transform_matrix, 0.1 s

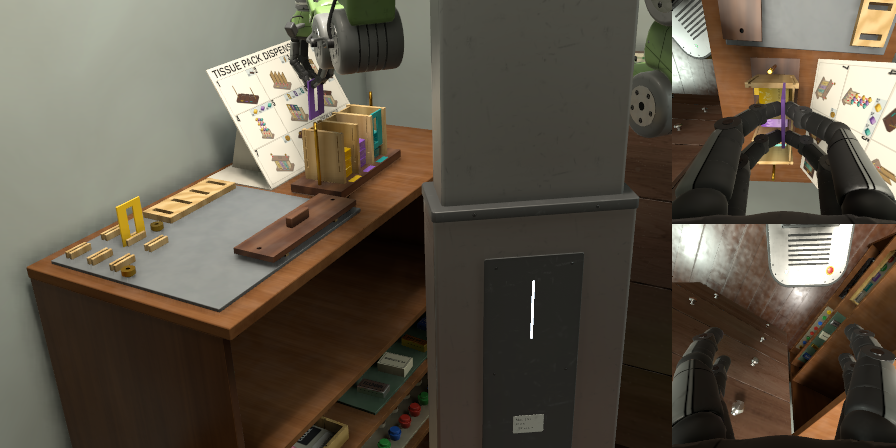R 261 -143 150, 0 0 -100, 0 100 0, 126, tips 18 -74 147, 18 74 147, -18 74 147, -18 -74 147. L 551 292 246, 0 1 -100, 53 85 1, 0, tips 18 5 147, 18 -8 146, -18 -7 147, -18 7 146. Base. Camera -1165 267 672, 91 0 -41, -3 -100 -7
right matrix: -1.000 0.003 0.001 0.261 0.003 1.000 -0.002 -0.143 -0.001 -0.002 -1.000 0.150; gripper: 0.126; thumb: 0.018 -0.074 0.147; index: 0.018 0.074 0.147; middle: -0.018 0.074 0.147; ring: -0.018 -0.074 0.147
left matrix: -0.848 0.530 0.000 0.551 0.530 0.848 0.008 0.292 0.004 0.007 -1.000 0.246; gripper: 0.000; thumb: 0.018 0.005 0.147; index: 0.018 -0.008 0.146; middle: -0.018 -0.007 0.147; ring: -0.018 0.007 0.146
base: 0.000 0.000 0.000

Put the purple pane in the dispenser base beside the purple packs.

left matrix: -0.848 0.530 0.003 0.571 0.530 0.848 0.002 0.239 -0.001 0.004 -1.000 0.250; thumb: 0.018 -0.016 0.135; index: 0.018 0.021 0.128; middle: -0.018 0.023 0.129; ring: -0.018 -0.020 0.130
